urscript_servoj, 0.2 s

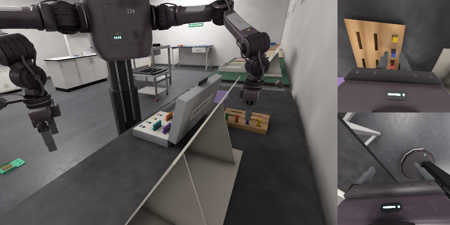R joints 100 83 -121 119 -71 -9 34, 348 -363 94, 0 0 -100, -100 0 0, 110. L joints 93 42 -124 68 -60 14 -33, 560 354 60, 0 0 -100, 48 -88 0, 31. Torso joints 793. Base. Camera 959 -244 388, -80 43 -42, 49 87 -5
servoj([1.7524, 1.4500, -2.1167, 2.0835, -1.2339, -0.1618, 0.5980]) # right
rq_move(0) # right
servoj([1.6253, 0.7303, -2.1682, 1.1836, -1.0536, 0.2409, -0.5673]) # left
rq_move(183) # left
set_torso([0.793])
set_base([0.000, 0.000, 0.0000])

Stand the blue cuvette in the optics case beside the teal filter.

servoj([1.5982, 0.7198, -2.1697, 1.1661, -1.0318, 0.2325, -0.5707]) # left
set_base([0.000, 0.000, 0.0003])
